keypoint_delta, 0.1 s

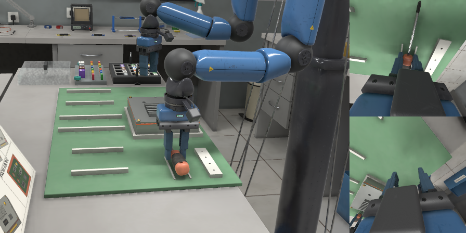R -76 375 1524, 0 100 0, 47 0 88, 56. L 23 446 974, 0 100 0, 98 0 20, 26. Base. Camera 1342, 2 34 94, 100 -5 0

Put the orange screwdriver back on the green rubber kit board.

R500500500 L500507500517501504482500496
